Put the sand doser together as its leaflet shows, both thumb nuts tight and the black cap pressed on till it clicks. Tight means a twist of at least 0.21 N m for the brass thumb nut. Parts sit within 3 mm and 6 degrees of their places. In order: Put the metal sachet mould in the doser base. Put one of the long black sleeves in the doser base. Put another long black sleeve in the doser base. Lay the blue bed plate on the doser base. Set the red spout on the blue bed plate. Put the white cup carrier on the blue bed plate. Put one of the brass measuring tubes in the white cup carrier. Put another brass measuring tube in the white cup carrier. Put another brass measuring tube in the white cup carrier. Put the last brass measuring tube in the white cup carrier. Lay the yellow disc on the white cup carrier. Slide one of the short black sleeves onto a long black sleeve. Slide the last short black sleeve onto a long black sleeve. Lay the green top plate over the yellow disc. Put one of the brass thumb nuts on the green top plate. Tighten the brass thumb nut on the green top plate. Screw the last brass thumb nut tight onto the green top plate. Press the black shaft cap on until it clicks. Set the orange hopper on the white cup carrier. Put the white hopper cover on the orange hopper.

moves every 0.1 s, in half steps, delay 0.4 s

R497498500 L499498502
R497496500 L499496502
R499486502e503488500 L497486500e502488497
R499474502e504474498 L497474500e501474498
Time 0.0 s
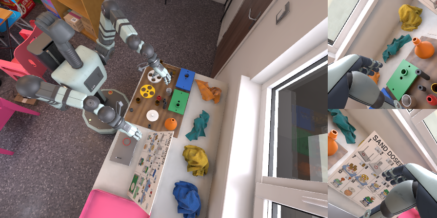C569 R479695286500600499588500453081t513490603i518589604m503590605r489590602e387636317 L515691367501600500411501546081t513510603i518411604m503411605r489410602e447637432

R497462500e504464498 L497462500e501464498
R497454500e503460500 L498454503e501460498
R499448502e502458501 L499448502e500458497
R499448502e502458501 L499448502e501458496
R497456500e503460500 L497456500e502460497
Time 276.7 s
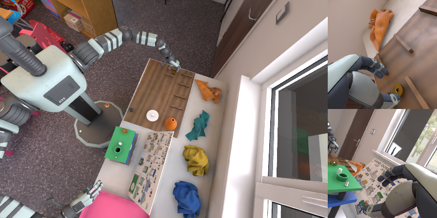C569 R438704222528575560582449525050t513508605i520571605m505571605r492534555e352657224 L548748426500600500402500518044t513489605i520433606m505432605r492466555e458682441

hold
hold
hold
hold
L496498499
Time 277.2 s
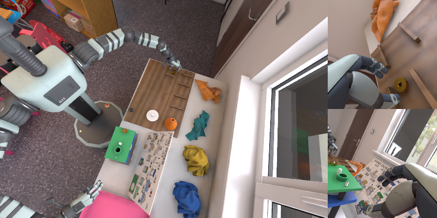C569 R438704222528575560582449525050t513508605i520571605m505571605r492534555e352657224 L550754429500600501401500514044t513489605i520433606m505432605r492466555e461680438

L494496498
hold
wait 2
L498514499498500499500
L501530498
L498526499498500499500
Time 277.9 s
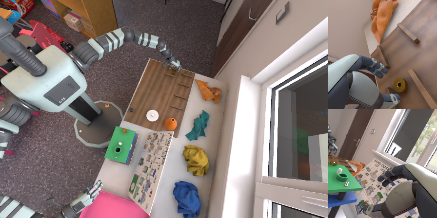C569 R438704222528575560582449525050t513508605i520571605m505571605r492534555e352657224 L550754429500600500401500514044t513489605i520433606m505432605r492466555e461680439

L497512500
hold
hold
hold
R497504500 L496502499
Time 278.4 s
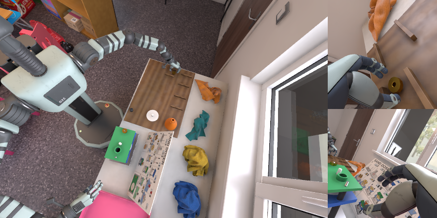C569 R438704222528575560583449525050t513508605i520571605m505571605r492534555e352657224 L550759428501600500401501514044t513489605i520433606m505432605r492466555e462683437

R497514500e503518500 L496512499e501518498
R497524500e500528500 L497522500e501528498
R497524500e500528500 L497524500e501528498
R497512500e503516500 L498510499e502516501
Re501508498
hold
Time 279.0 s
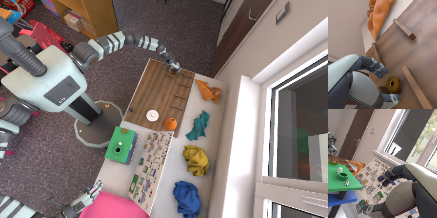C569 R438706222528575560582449525050t513508605i520571605m505571605r492534555e352659224 L550760428501600499401501514044t513489605i520433606m505432605r492466555e461685437

hold
hold
Lt500498500i500502500m500501500
Lt500495500i500505500m500504500
Lt500494500i500506500m500505500
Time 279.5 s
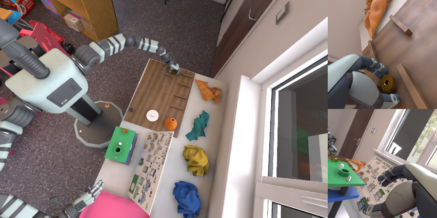C569 R438709222528575560582449525050t513508605i520571605m505571605r492534555e352663224 L550764428501600499401501514044t513489605i520433606m505432605r492466555e461689437

L497498500i500506500m500505500
Lt500496500i500507500m500505500
Lt500496500i500507500m500505500
Lt500496500i499507499m500505500
Lt500496500m500505500
Lt500501500i499502499m500505500
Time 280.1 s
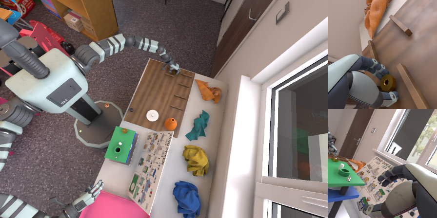C569 R438709222528575560582449525050t513508605i520571605m505571605r492534555e352663224 L550764428501600499401501514033t513484605i520439606m505437605r492466555e462689437

Lm500505500
Lt500492498i500504499m500502499
Lt501482496i499507498m500503498r500500498
L497496500t501480495i499508498m500504497
L497480500t502483496m500506498r500500498
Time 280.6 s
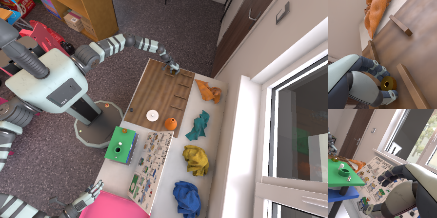C569 R438709222528575560582449525050t513508605i520571605m505571605r492534555e352663224 L550764428501600499401501514025t513482605i520444606m505443605r492466555e462689437

L497458500t502485496r500500498
L497442498r500500498
L498432496r500500498
L497438498
L496450499r500500498
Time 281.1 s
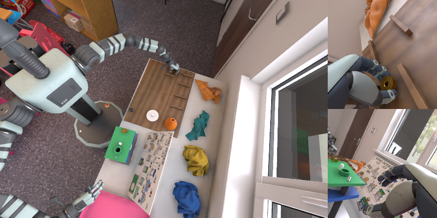C569 R438709222528575560583449525050t513508605i520571605m505571605r492534555e352663224 L550762428501600499401501514023t512479604i520445605m505443605r492466553e461688437

L496472499t503484496i499510497m499507497r500500498
L497488500t503482495i498511497m499509497
Lt503480494i498512496m500509496r500499498
Lt502479493m500509496
hold
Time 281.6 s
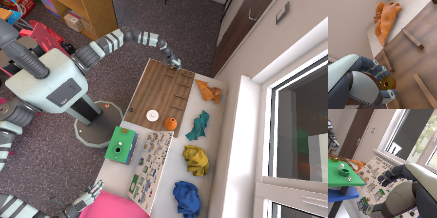C569 R438709222528575560582449525050t513508605i520571605m505571605r492534555e352663224 L550747428501600500401501514023t512479604i520444605m505443605r492466551e460681440

R498498503 Lr500499499 B500499500
R498498506 B501498500
R500500507 B501497500
R501500508 B502495500
R500500513 B502494500
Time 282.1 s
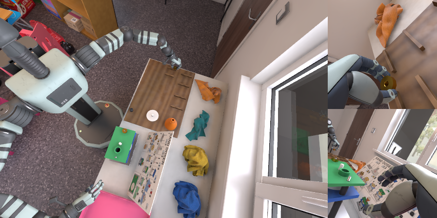C569 R438709222528575560582449525050t513508605i520571605m505571605r492534555e352663224 L550746428501600500401501514022t513479604i520445605m505444605r492465548e460681441

R501500516 B503493500
R502498517 B503491500
R503498520 B504490501
R503500522 Lt502484496i498509498m500506498 B504489501
R505498524 Lt502485496 B504488500
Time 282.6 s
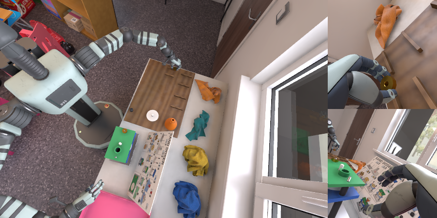C569 R438709222528575560583449525050t513508605i520571605m505571605r492534555e351661222 L550746426501600500401501514022t513479604i520445605m505444605r492464547e459681438

R505498526 B505487500
R505498526 B505487500
R507500528 B505486500
R505500529 B506485500
R506498532 B506485501
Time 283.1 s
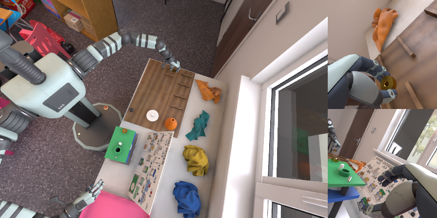C569 R438709222528575560583450525050t513508605i520571605m505571605r492534555e350658217 L548746421501600500401501514023t513479604i520444606m505444605r492464547e457681433

R507498530 B506485501
R507498530 B506485500
R507498530 B506485500
R505500529 B505485500
R505500529 B505485500
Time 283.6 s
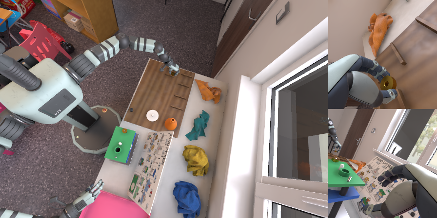C569 R438709222528575560582449525050t513508605i520571605m505571605r492534555e348655210 L545746413501600500401501514023t513479604i520444606m505444605r492464547e454681425

R505498529 B505486500
R505498526 B505487501
R505498526 Lt501485497i499510497 B505487501
R506498525 L497498500 B505488500
R504500521 B504489500
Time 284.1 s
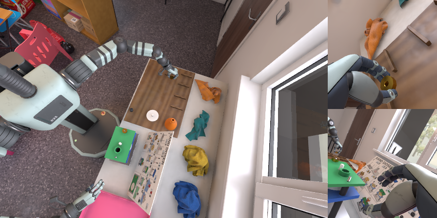C569 R438710223528576559583450526050t513508605i520571605m505571605r492534555e347652202 L543746405501600500401501514023t513479604i520444606m505444605r492464547e452681416

R503498520 B503490500
R501498518 B503492500
R501498516500502500500 B503493500
R502500511 B502494501
R500500507 B502496500
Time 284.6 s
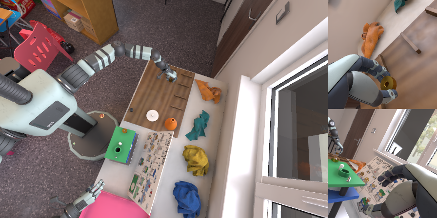C569 R439710222528576559582450526050t513508605i520571605m505571605r492534555e347650195 L540746398501600500401501513023t512480605i520445606m505444605r492464547e450681409

R498498506 B501497500
hold
hold
hold
hold
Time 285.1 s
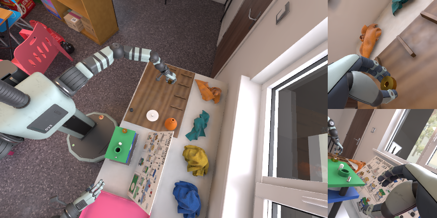C569 R438710222528576559583450525050t513508605i520571605m505571605r492534555e347649192 L539746394501600500401501513023t512480605i520445606m505444605r492464547e448681406

hold
hold
L490480487
L481464476
L468460456500498500500
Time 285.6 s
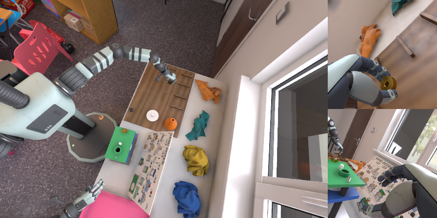C569 R438709223528576559583450525050t513508605i520571605m505571605r492534555e347649192 L539746394501600500401501513023t512480605i520445606m505444605r492464547e448681405

L457460435
L451458423t501483495
L449458421499498502500t502481494i499511496m500507497
L450458420t502479493i498512496m500508497
L450458420498498499500t503479493m500509497
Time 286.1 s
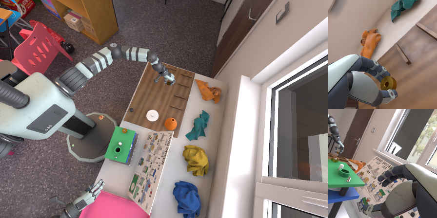C569 R438709223528576559583450525050t513508605i520571605m505571605r492534555e347649192 L534740387501600499401501512023t512480605i520445606m505444605r492464547e445684407

L450458420
L450456417499498502500
L450458417499498502500
L448460416
L447464417497498500500
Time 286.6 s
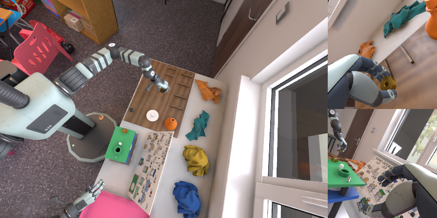C569 R438709223528576559583450525050t513508605i520571605m505571605r492534555e347649192 L521729365502600499401502511022t512479604i520445605m505444605r492464547e443685408

L448464416
L448466413499498502500
L447470415499496502500e542384424
L447474415e529372412
L447472415498498499500e514368395
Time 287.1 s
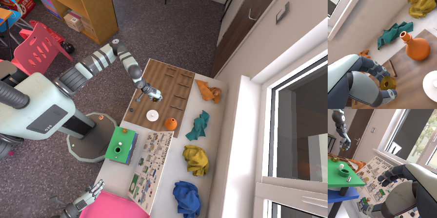C569 R438709223528576559583450525050t513508605i520571605m505571605r492534555e347649192 L507718342501600498400502509022t512479604i520445605m505444605r492464547e453671403

L445476413498498499500e497374378
L444480412497498500500e487396372
L444484412497498500500
L445486413497498500500
L445490413e466452379
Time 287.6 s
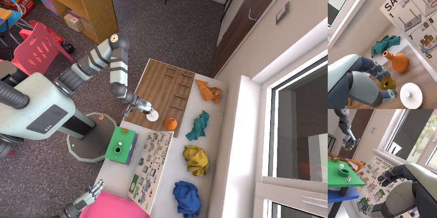C569 R438709222528576559583450525050t513508605i520571605m505571605r492534555e347649192 L493711318501600498400502507022t512479604i520445605m505444605r492464547e462639381

L444492415499498502500
L442492414
L442494414497498500500
L445496413
L446496416500498500500
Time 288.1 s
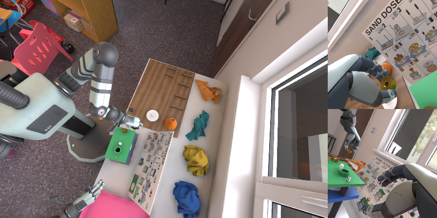C569 R438709222528576559583450525050t513508605i520571605m505571605r492534555e347649192 L479708294501600497400502505022t512479604i520445605m505444605r492464547e457618346

L444496415499498502500e446504416
L446498419497498500500e438504426
L455510433
L466526452
L482536477
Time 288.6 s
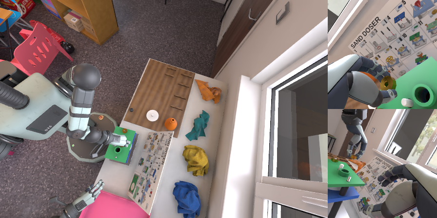C569 R438710222528576559583450525050t513508605i520571605m505571605r492534555e347649192 L464706269501600497400501502022t512479604i520445605m505444605r492464547e445615319

L496534495t503482495i499511496m500507497
L502520504t503486496i499509497m500506497
hold
Lm500506498
L498498503t502485496
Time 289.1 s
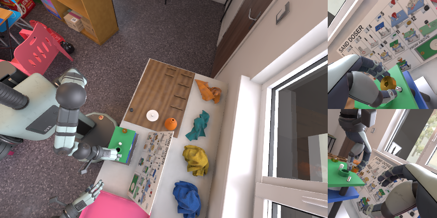C569 R438709222528575559583450525050t513508605i520571605m505571605r492534555e347649192 L455712255502600496400502501022t512479604i520445605m505444605r492464547e434619303

hold
hold
L502500504
L504500505
hold
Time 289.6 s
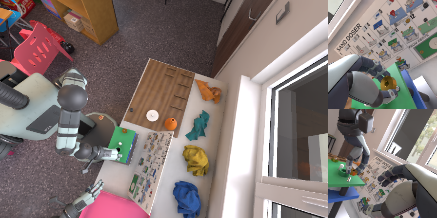C569 R438709222528575559583450525050t513508605i520571605m505571605r492534555e347649192 L455714255502600496400502502023t513480604i520445605m505444605r492464547e435620301

hold
L498506506503500500500
L497512508
L498512506503500500500
L499510504
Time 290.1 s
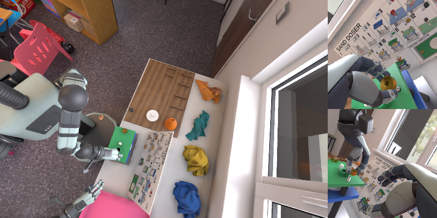C569 R438709222528575559583450525050t513508605i520571605m505571605r492534555e347649192 L456714255502600496400502502023t513480604i520445605m505444605r492464547e435620302

L500508503
L500508503
L498512503
L498514503
L498510503t501485496
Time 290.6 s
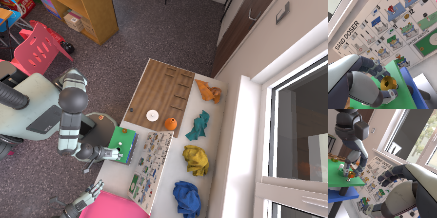C569 R438709222528575559583450525050t513508605i520571605m505571605r492534555e347649192 L456717256502600498400502502023t513480604i520445605m505444605r492464547e435622300

Lt500484496i498510497
Lt501482495i498511496m500507497
Lt501480494i498512496m500508497
L498502503502502501500t501479494i498513496m500509497
L498500503500518500500
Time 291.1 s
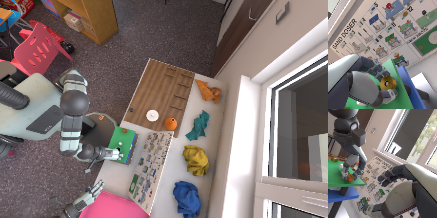C569 R438709222528575559583450525050t513508605i520571605m505571605r492534555e347649192 L456720256502600498400502501022t513479604i520445605m505444605r492464547e435624298

L498500503500536500500
L499500504500544500500
L499500504500542500500
L499500504501528498500
hold
hold
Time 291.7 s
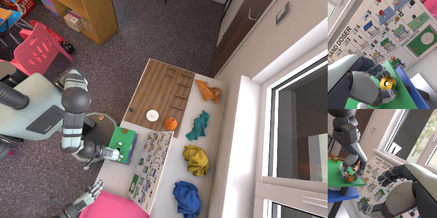C569 R438709222528575559583450525050t513508605i520571605m505571605r492534555e347649192 L456720256502600498402502519022t513479604i520444605m505444605r492464547e437623300

Lt501485496i498510497m500507497
Lt500495499i499504499m500503499
Lt500501500i500499500m500499500
hold
Lt500501500i500499500m500499500
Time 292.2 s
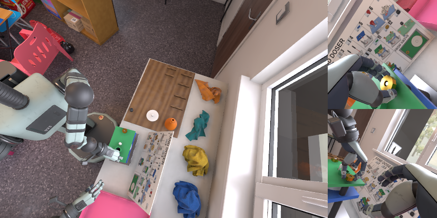C569 R438710222528575559583450525050t513508605i520571605m505571605r492534555e347649192 L456720256502600499406502535023t513480604i520444605m505443605r492464547e439621304

hold
Lt500503500i500498500m500497500
Li500497500m500497500
hold
Lr500501502
L496500502t500499500r500501504
L479500502t500499500r500501504
L465500496502500501500r500501505
L479500474i499501500r500501504
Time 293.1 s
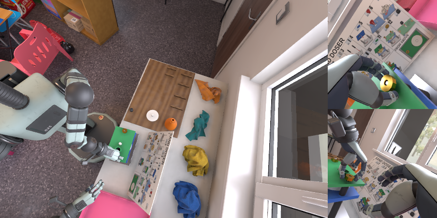C569 R438709222528575559583450525050t513508605i520571605m505571605r492534555e347649192 L456720256502600499406502535031t513483604i520439606m505439605r492464547e439621304

L503502460500502503500i499504499m501508499
L532500481m501509498
L551500516i500501500m500503499
L541500549i500499500m499500500r500500501
L521498568m500499501
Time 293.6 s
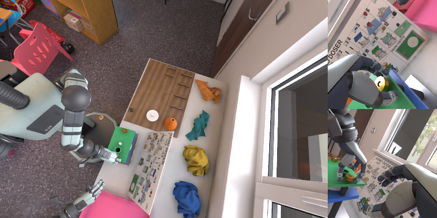C569 R438709222528576559583450525050t513508605i520571605m505571605r492534555e347649192 L452721252501600500406502535033t513482604i520438606m505435606r492466554e437621301

L493498562t493495500e512490521
L466498532t492491499m500499500
L451500488t497497500
L453500452
L475500436t501501500m500504499
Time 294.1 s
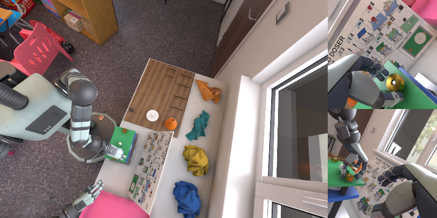C569 R438709222528575559583450525050t513508605i520571605m505571605r492534555e347649192 L459721260501600500406501535035t516486605i520439605m505439605r492466555e442621307

L501502443i501510500
L528500476m501508499
L549498515i500501500m500502500
L540500550
L520500570m500499500
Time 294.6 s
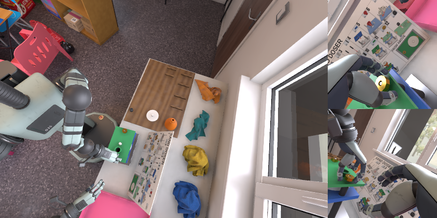C569 R438710222528576559583450525050t513508605i520571605m505571605r492534555e347649192 L453721253501600500406501535033t512482605i520437605m505435606r492466555e437621302

L493500562t493494500
L465498529t493492499
L452498487
L455500453t498499500
L474500438t501501500
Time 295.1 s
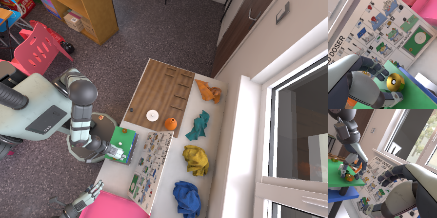C569 R438709222528575559583450525050t513508605i520571605m505571605r492534555e347649192 L459721260501600500406501535034t515486605i520439605m505439605r492466555e443621307

L499502442i501510499
L528502476m501508499
L549500515i500501500m500503499
L543498550m500501500e539496537
L520498570i500499500m500499500
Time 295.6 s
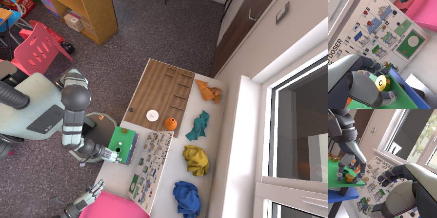C569 R438710222528576559583450525050t513508605i520571605m505571605r492534555e347649192 L453721253501600500406501535033t512482604i520437605m505435606r492466555e436621302

L493498562t493494500
L464498531t493491499
L451500488t497496500
L455500453t498499500
L475500436t500501500m500504499
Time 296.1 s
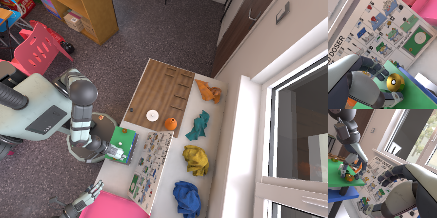C569 R438709222528575559583450525050t513508605i520571605m505571605r492534555e347649192 L459721260501600500406501535034t516486605i520439605m505439605r492466555e443621307

L499502442i501510500
L528500476m501508499
L548500516i500501500m500503500
L543500550m500500501
L521498568i500499500m500499500
